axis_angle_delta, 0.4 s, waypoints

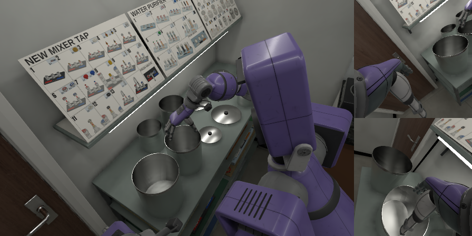R 499 -29 205, -4 -5 -100, 61 79 -6, 96, tips 15 -9 124, 21 103 125, 4 104 125, -12 104 122. L 304 408 301, 0 0 -100, -100 0 0, 96, tips 15 12 123, 21 -106 124, 4 -106 125, -13 -107 122. Base. Camera 65 436 847, 53 -54 -65, -78 -62 -11

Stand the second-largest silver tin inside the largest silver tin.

right position: -0.1 -0.1 -5.9; rotation: 0.82 -0.58 0.00 1.1; thumb: 0.0 -0.7 -0.3; index: 0.0 0.6 -0.3; middle: 0.0 0.6 -0.2; ring: 0.0 0.7 -0.2
left position: 0.0 0.0 0.0
base: 0.0 0.0 0.0
